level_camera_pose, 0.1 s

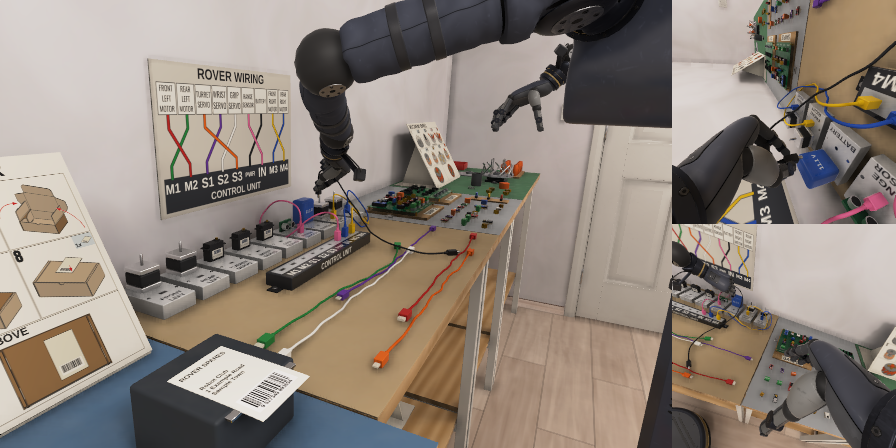R 492 46 1247, -19 94 -28, -84 0 55, 96, tips 15 -12 123, 21 106 124, 4 106 125, -13 107 122, -28 104 102. L -35 203 1151, -57 70 44, -61 0 -79, 2, tips 16 -34 124, 16 -58 126, 7 -44 64, -10 -42 57, -22 -41 51. Base. Camera 335, 0 25 97, 100 -2 0
R623511562481594472416500555096t500500500i500500500m500500500r500500500l500500500 L491551538443570544439500421002t500500500i500500500m500500500r500500500l500500500 B500500500

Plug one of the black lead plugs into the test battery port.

L491551538443570544439500421000t501495499i500506498
